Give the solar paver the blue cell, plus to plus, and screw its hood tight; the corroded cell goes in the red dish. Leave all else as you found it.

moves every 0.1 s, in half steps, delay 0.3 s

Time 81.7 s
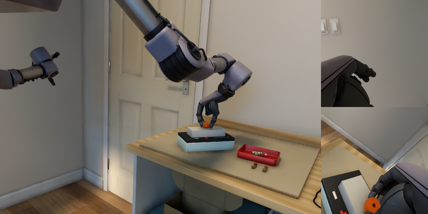C512 R544565488501600499435501576021t515530624i522566625m505565625r488542556l472540551e509505417 L349540577509578562587524456096t515512623i526395624m505394625r484394622l460398603e346528459

R499502503504616499500
R501502502504614499500
R501502502501616497500
R501502502499616498500
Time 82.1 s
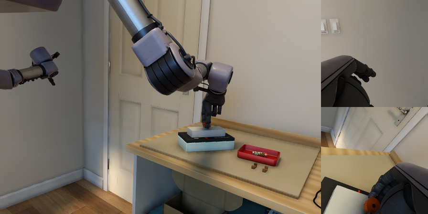C512 R544565489500600499512501599021t515529624i522565625m505565625r488542556l472540551e502511397 L349540577509578562587524456096t515512623i526395624m505394625r484394622l460398603e346528459

R503502501499616498500
R503502501499618498500
R503502501499618498500
R502502499499616498500
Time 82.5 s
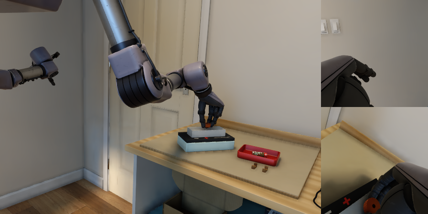C512 R544565489499600500582501558021t515529624i522565625m505564625r488542556l472540551e485521402 L349540577509578562587524457096t515512623i526395624m505394625r484394622l460398603e346528459

R502502499497618499500i500493498m500493497r500501499
R502502499497614499500
R502500499497618499500
R501500497497616499500
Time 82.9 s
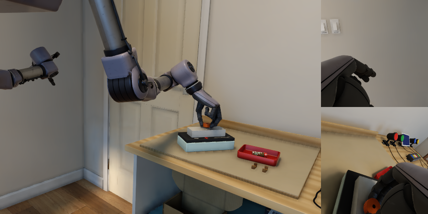C512 R544565489499600501597501478021t515528624i522564625m505564625r488542556l472540551e475523423 L349540577509578562587524457096t515512623i526395624m505394625r484394622l460398603e346528459

R501500497498612501500t503516496i500494499m500494498
R501500497498584501500t501506499i500498500m500498500
R499500498498546501500t500499500i500500499m500499500
R499500498498478501500i500500499m500500499
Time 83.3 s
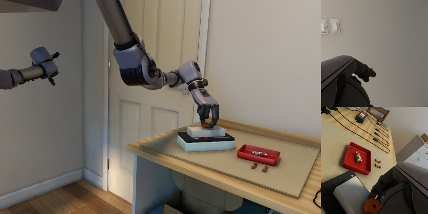C512 R544565489500600501549501413021t514528624i522564625m505564624r488543555l472540551e480515444 L349540577509578562587524457096t515512623i526395624m505394625r484394622l460398603e346528459

R500498500500418500500t501499500i500501500
R497500499500386500500m500501500
R500500500500378500500t500498500i500503500m500503500
R500500500500378500500t499496499i500504500m500504500
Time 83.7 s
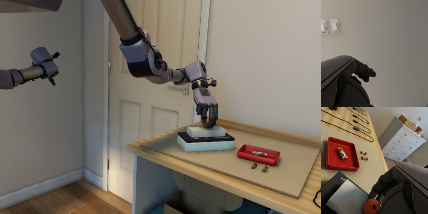C512 R545565489499600500538500408024t514526624i522565624m505566625r488543555l472540551e484509451 L349540577509578562587524456096t515512623i526395624m505394625r484394622l460398603e346528459

R500500500502376499500i500503500
R499500498502378499500t500498500i500501500
R500500500502378499500i500501500r500498504l500499504
R500498500502376499500m500501500r500497506l501498505
